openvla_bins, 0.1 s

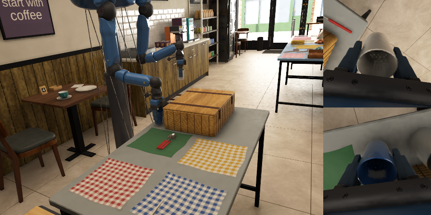R -20 58 1580, 7 94 34, 50 -33 80, 59. L 153 -262 1965, 8 94 34, 9 -35 93, 59. Base. Camera 1451, -7 -94 -34

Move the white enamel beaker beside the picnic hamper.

129 131 129 128 128 128 153 128 128 128 128 128 128 153 128 128 128
